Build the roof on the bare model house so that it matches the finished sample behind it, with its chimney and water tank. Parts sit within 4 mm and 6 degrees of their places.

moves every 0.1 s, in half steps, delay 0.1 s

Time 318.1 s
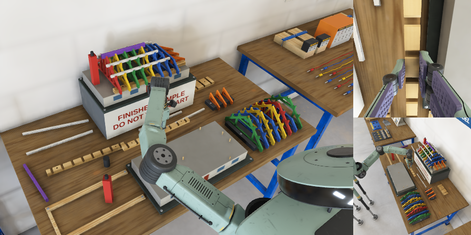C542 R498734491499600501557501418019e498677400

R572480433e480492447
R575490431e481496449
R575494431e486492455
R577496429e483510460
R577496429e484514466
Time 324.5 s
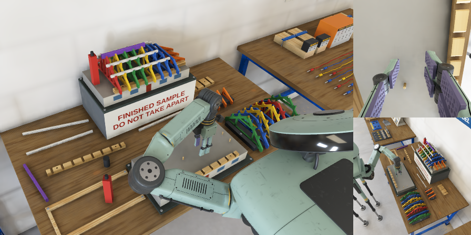C542 R542729470500600500551500414039e490681392

B554463477
B553464477
B551465478
B546468481
B541472483
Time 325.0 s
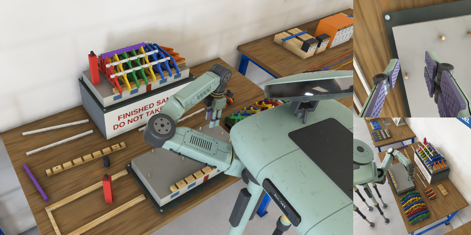C542 R556729510500600500543500410039e498680437

B535476485
B527482488
B519487492
B509494496
hold
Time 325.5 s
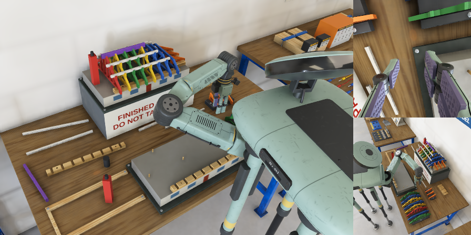C542 R565729531500600500539500408039e505680464

hold
hold
hold
hold
hold
R482494490
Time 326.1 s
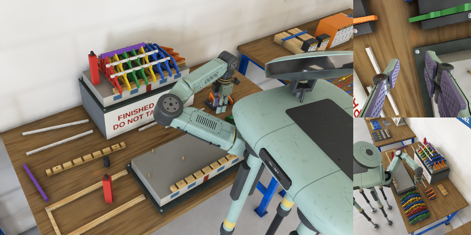C542 R565729531500600500539500408039e505680464

R457490481
R432492470
R414498461e491506409
R406504457e500494398
R404508457e502506405
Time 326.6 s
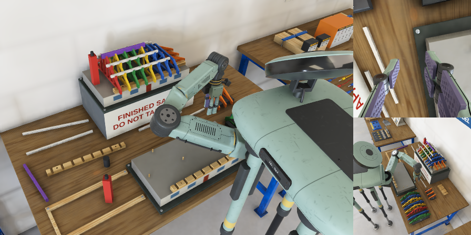C542 R551728524500600500539500408039e503683450

R406508459e509502412
R403508457e517490414
R404508457e515502425
R404508457
R403510457e513518443
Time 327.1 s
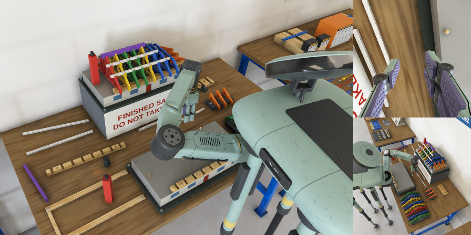C542 R525730513501600500539500408039e505683425

R404508457e523486447
R403508457e521486455
R402506458e512504468
R402510458e507516475
R404510457500498502500
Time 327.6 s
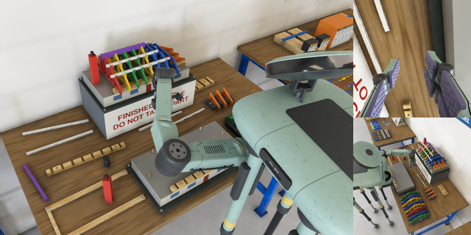C542 R498732501501600500539500408039e510685412

R403508457500496502500
R404508457500494502500
R403508457500494502500
R404508459500494502500
R406508459500494502500
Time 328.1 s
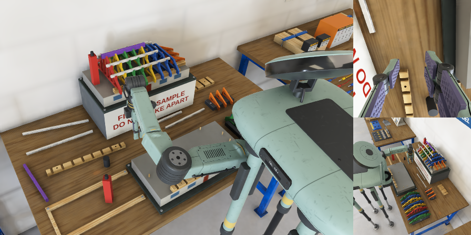C542 R472735488501600500542500409039e510688408

R402508458500494502500
R402508458500494502500
R404510461500494502500
R404514459500494502500
R410518462500494502500
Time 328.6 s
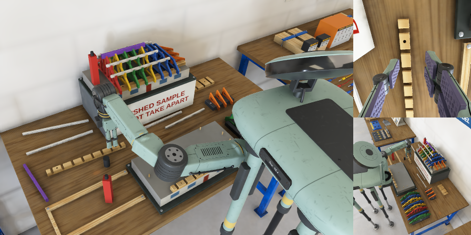C542 R445737476501600500547500412039e508690413

R419524468
R434530475499496504500
R456532483
R478528496
R491516502
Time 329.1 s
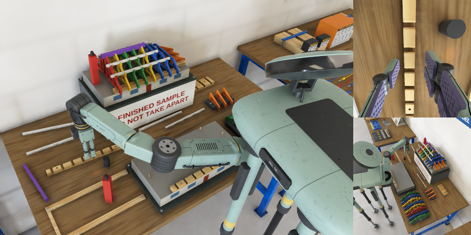C542 R426744467501600500551500414039e504694423

hold
hold
R502500500500500500500
R500504500
R500518502
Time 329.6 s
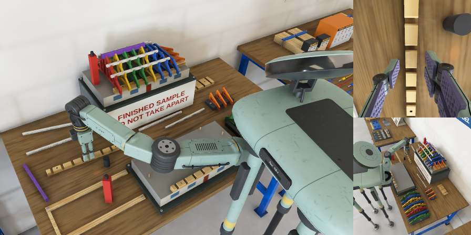C542 R425746467500600500551500414039e503695424

R499534504
R500534502
R502526500
R500512500
R500504502
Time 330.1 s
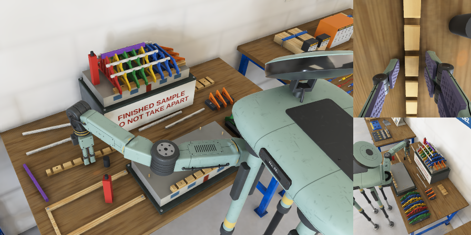C542 R425753468500600500551500414039e503698424

hold
R500500500
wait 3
R500500498
hold
hold
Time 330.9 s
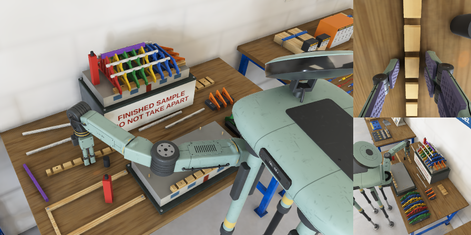C542 R425754468500600500551500414039e503699423

hold
R500500500500500500470
hold
hold
hold
hold
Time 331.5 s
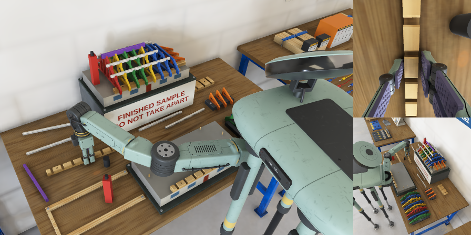C542 R425754468500600500551500414022e503699423

hold
hold
hold
hold
hold
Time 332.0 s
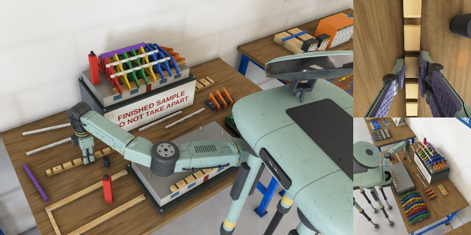C542 R425754468500600500551500414019e503699423

R500486500
R502468500
R517446505
R537432507
R563438512
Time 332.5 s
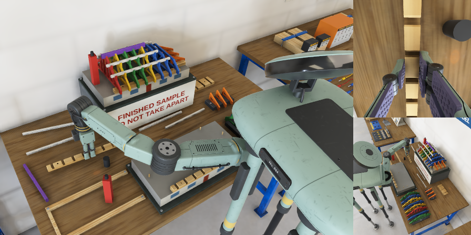C542 R427745468500600500551500414019e504695422

R584448516500498498500
R598466519500496498500
R602478520
R602484520
R604486522501498496500
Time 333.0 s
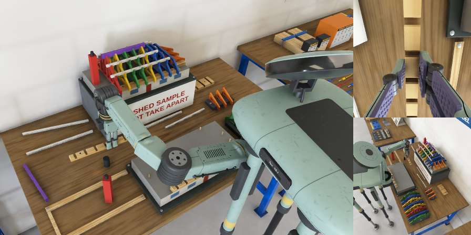C542 R451734473499600500552501415019e511689408

R608488523
R604488520500498498500
R606488521500496498500
R606488523
R604488522501498496500
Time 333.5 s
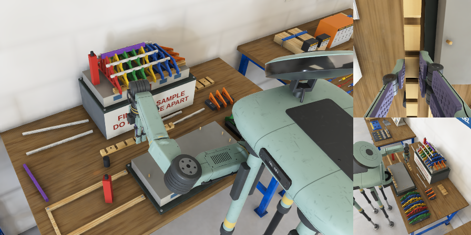C542 R480731479498600500555501416019e517685398

R606488523501498496500
R606490523500498498500
R606496523500498498500
R596504521500498498500
R578512517
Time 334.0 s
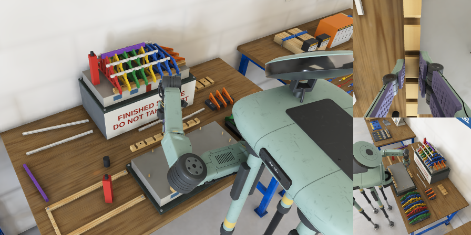C542 R509729485499600500556501417019e520681396

R553522512
R525526507
R507516503
R502504500
hold
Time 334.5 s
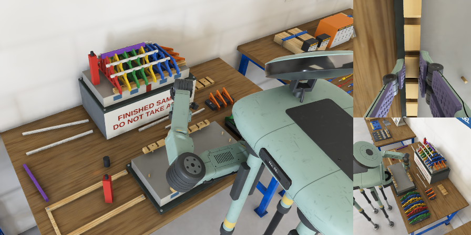C542 R518733487500600500556500417019e519681397

hold
R500502502500498500500
R500504502
hold
hold
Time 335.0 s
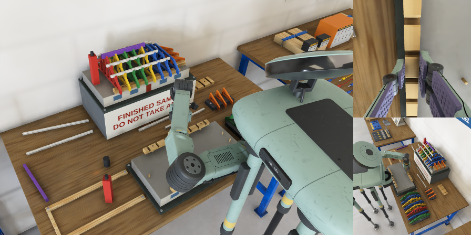C542 R518734487500600500557500418019e519682397

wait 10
R500502498
R500506498
R500510500
R502510500
R500512500
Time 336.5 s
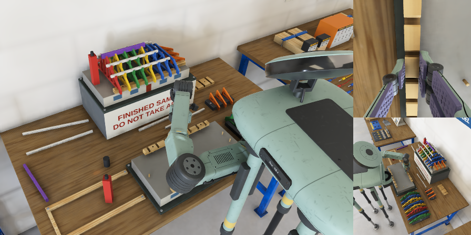C542 R518735487500600500557501418019e519682397

R500512500
R500510500
R500510500
R500508500
hold
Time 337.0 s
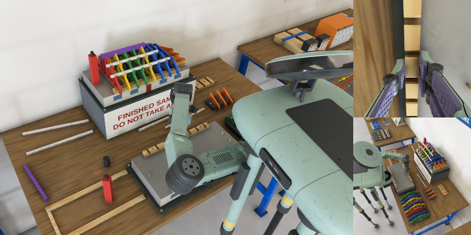C542 R518738487500600500557500418019e518684397

hold
R500502500500500500540
R500502500500500500540
R500500500500500500540
R500498500500500500540
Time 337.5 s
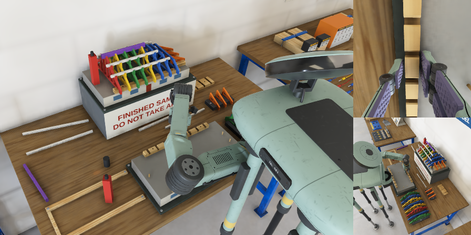C542 R518739487500600500557500418030e518684397

R500500500500500500540
R500500500500500500533
hold
hold
hold
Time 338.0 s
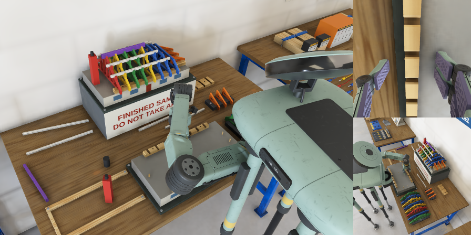C542 R518739487500600500557500418074e518684397

hold
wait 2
R504480503
R510460512
R525454538
R541460563
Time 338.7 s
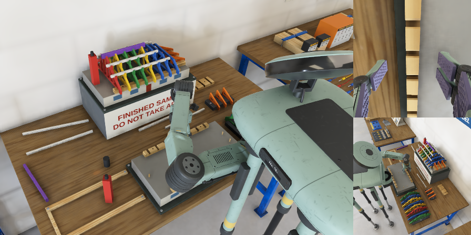C542 R519734488500600500557500418076e518682398

R552474579
R557490584500498500500
R558500587e465486605
R558504589e464506613
R556508586e474502611
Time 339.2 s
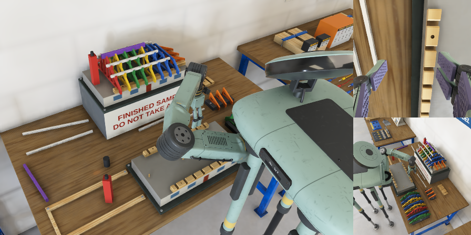C542 R533728509499600500558500418076e510673422

R558506589e486494611
R556506586502498498500e488518616
R556508586e494520613
R555508586e510502608
R554506590
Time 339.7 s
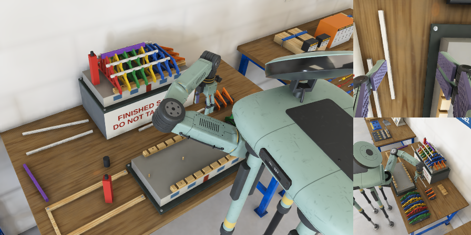C542 R549730533500600499558499419076e505675454

R547508595
R538508599502498500500
R527508601
R517508603
R504508603
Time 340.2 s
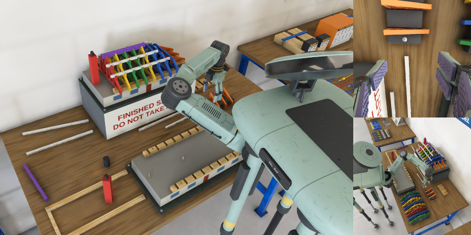C542 R560732559500600499559499419076e513674483

R494506603
R484508603502498500500
R476510601
R472518601
R473526599
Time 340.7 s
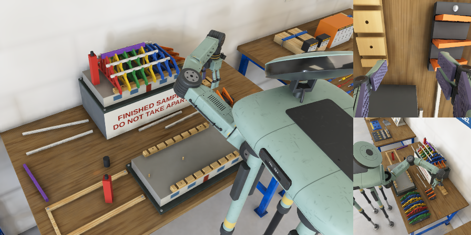C542 R559734587501600499560499420076e525679504

R478538581
R482544562
R487542536
R491536517
R493522505
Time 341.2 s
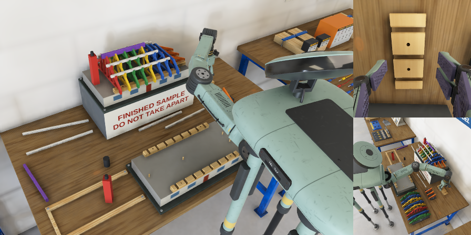C542 R555744607501600499560499420076e537687519

hold
hold
hold
R498518500
R498534500500498500500
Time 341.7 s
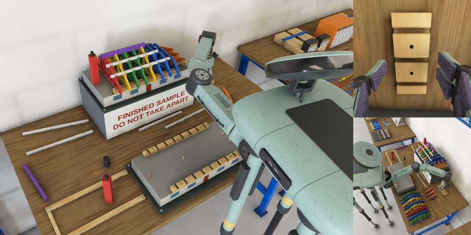C542 R554746607500600500560500420076e537689519

R498536500
R498526500500500500500
R500514500
hold
hold
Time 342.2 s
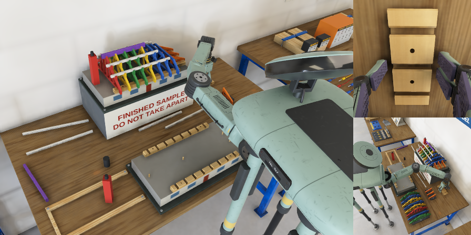C542 R553754607500600500560500420076e536692519

hold
R500500500500500500472
hold
hold
hold
hold
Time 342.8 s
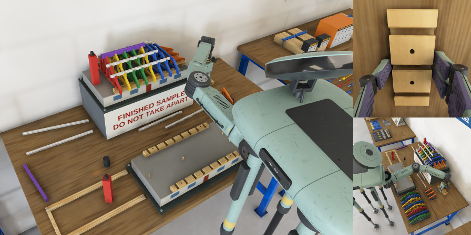C542 R553754607500600500560500420060e536692519

hold
hold
hold
hold
hold
R500486500
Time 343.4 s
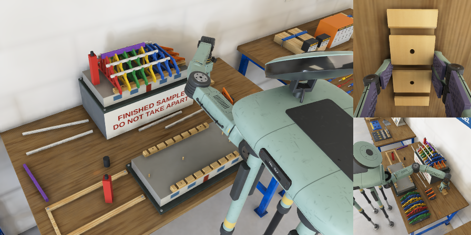C542 R553754607500600500560500420057e536692519

R500470498
R508448489
R517432475
R529432457
R540436441
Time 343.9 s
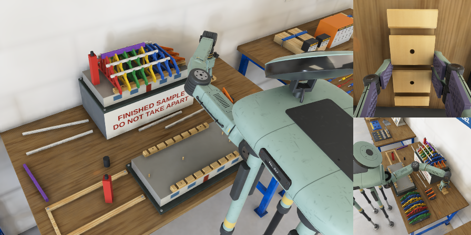C542 R555744605500600500560500420057e535686516

R548446430
R553458427
R550474430
R542488439
R528506461
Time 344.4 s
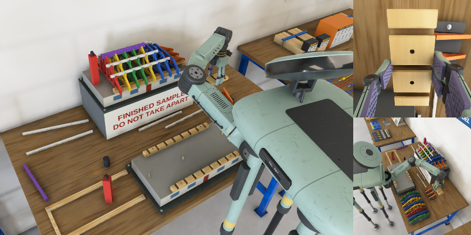C542 R568730586499600501560501420057e527676506

R516518481
R505514493
R500504498
hold
hold
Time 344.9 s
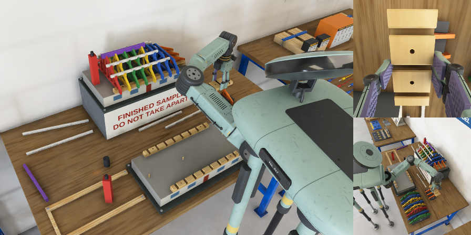C542 R572733581500600500560500420057e525676503

R500500500 B496500503
B484498513
B469495526
B456493538
B448492544
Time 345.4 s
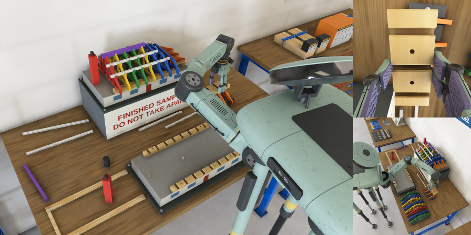C542 R567733571500600500565500424057e525676494

B447492545
B451492542
B463494532
B477496520
hold
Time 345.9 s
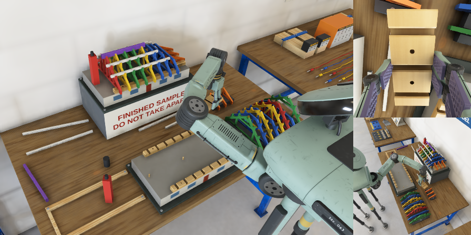C542 R556732540500600500575500434057e525676457

hold
hold
hold
hold
hold
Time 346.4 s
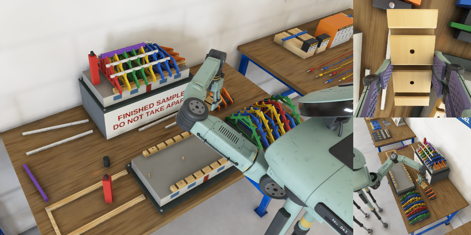C542 R555732540500600500575500434057e526676455

R500500500
hold
hold
hold
R505492485500492500500
R512484470500484500500
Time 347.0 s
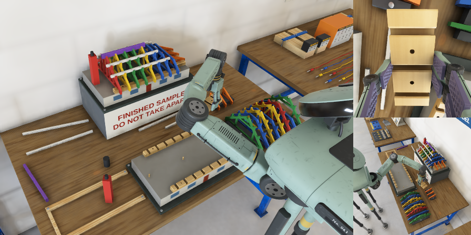C542 R556732540500600500576500435057e526676455

R514484462500476500500
R514488458500468500500e487496471
R516492460498464500500e484512477
R516494458498464498500e487504473
R516494458498464498500e492490470
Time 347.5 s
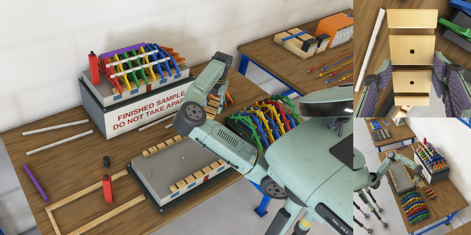C542 R560729529500600500591500459057e523674447

R514494458500464500500e494486470
R514496460500464500500e491500474
R516496460498464500500e488512477
R514496458498464500500e490506476
R514496458500464500500
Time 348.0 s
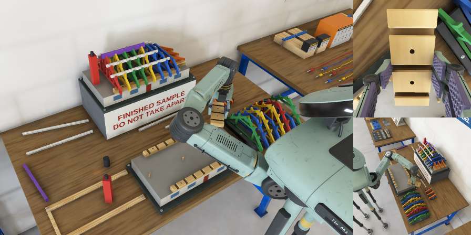C542 R564728518500600500600500492057e520674439

R516496458500466500500
R516498460498466500500e493498474
R514500460498464498500e488518479
R514502458500464498500e490512476
R514502458500464500500
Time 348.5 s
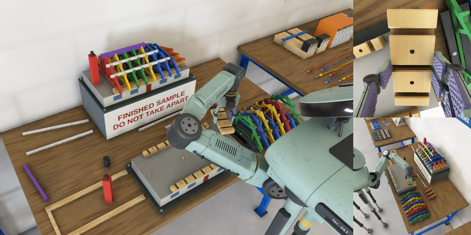C542 R568728506500600500597500526057e518673432

R516504458498464500500
R516512460498466500500e494506478
R513518464500468500500e487526483
R509522473500478500500e490526490
R507524483
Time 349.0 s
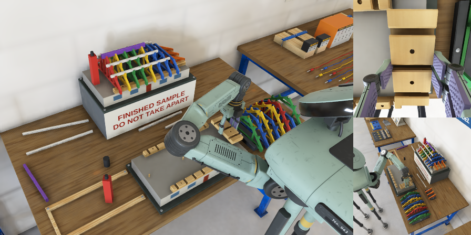C542 R572731495500600501584500555057e516675424

R503516493498498500500
hold
R500500500
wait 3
R500498502
hold
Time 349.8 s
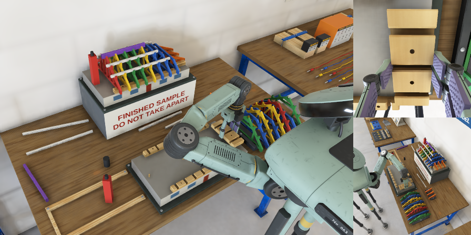C542 R573734494500600500582500557057e516677424

R500500502
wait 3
R500502500
hold
R500502500
hold
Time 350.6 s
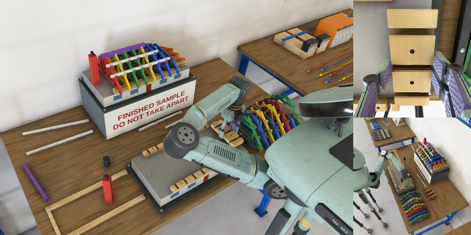C542 R573734494500600500582500557057e516677424

hold
hold
hold
R500500498
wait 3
R500502500
R500506500
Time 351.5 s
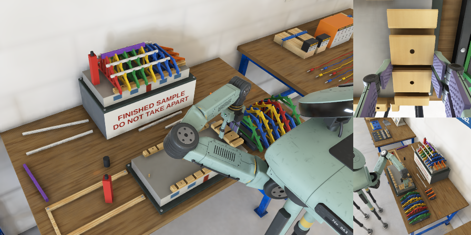C542 R573734494500600500582500557057e515677424

R500508500
R500508500
R500510500
R500510500
R500510500
